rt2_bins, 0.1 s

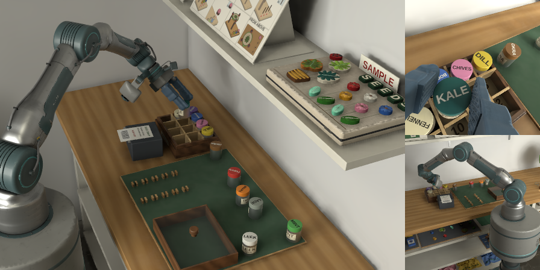R 736 -120 138, 9 -70 -70, -99 -13 1, 41. Base. Camera -811 -1006 1201, 74 39 -56, 47 -88 1

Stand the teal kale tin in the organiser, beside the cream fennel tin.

0 128 128 123 128 128 128 154 128 128 128
